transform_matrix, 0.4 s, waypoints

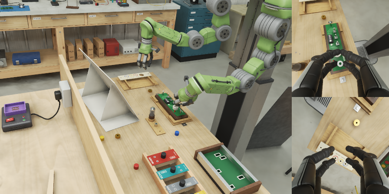R 473 -286 125, 0 1 -100, 80 60 1, 27, tips 18 -22 146, 18 22 147, -18 22 147, -18 -22 147. L 436 102 101, -14 -60 -79, -97 24 0, 0, tips 18 6 146, 18 -7 146, -18 -13 147, -18 14 147. Base. Camera 1113 1022 837, -38 -75 -54, -91 41 8
right matrix: -0.600 0.800 0.003 0.473 0.800 0.600 0.008 -0.286 0.004 0.007 -1.000 0.125; gripper: 0.027; thumb: 0.018 -0.022 0.146; index: 0.018 0.022 0.147; middle: -0.018 0.022 0.147; ring: -0.018 -0.022 0.147
left matrix: -0.186 -0.972 -0.144 0.436 -0.764 0.235 -0.601 0.102 0.618 -0.002 -0.786 0.101; gripper: 0.000; thumb: 0.018 0.006 0.146; index: 0.018 -0.007 0.146; middle: -0.018 -0.013 0.147; ring: -0.018 0.014 0.147
base: 0.000 0.000 0.000

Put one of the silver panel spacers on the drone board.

right matrix: -0.600 0.800 0.002 0.474 0.800 0.600 0.007 -0.285 0.004 0.006 -1.000 0.125; gripper: 0.028; thumb: 0.019 -0.022 0.146
left matrix: -0.186 -0.972 -0.144 0.439 -0.764 0.235 -0.601 0.109 0.618 -0.002 -0.787 0.083; thumb: 0.018 0.004 0.145; index: 0.018 -0.003 0.145; middle: -0.018 -0.007 0.145; ring: -0.018 0.007 0.145
